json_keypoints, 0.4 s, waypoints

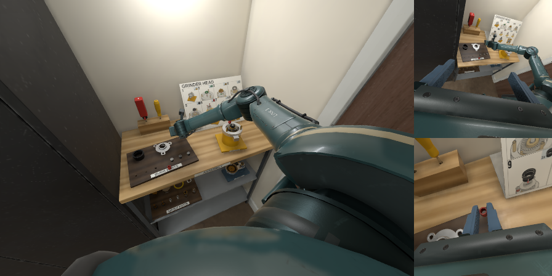R 669 -312 77, 71 -26 -66, -35 -94 0, 16. L 295 182 587, 54 -59 -60, -60 -77 21, 110. Base. Head -38 42. Camera 95 -52 573, 58 -46 -67, -62 -78 0
{"right": {"points": [584.5, -280.5, 155.5, 675.6, -295.0, 76.7, 663.1, -328.9, 76.7]}, "left": {"points": [230.4, 252.8, 659.3, 256.0, 132.3, 600.6, 334.6, 232.3, 573.7]}, "base": [0.0, 0.0, 0.000], "head": [-0.669, 0.732]}

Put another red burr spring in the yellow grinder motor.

{"right": {"points": [497.8, -349.7, 229.5, 584.3, -381.6, 151.0, 568.3, -409.0, 151.0]}, "left": {"points": [230.0, 252.7, 659.3, 255.7, 132.2, 600.6, 334.3, 232.3, 573.7]}}
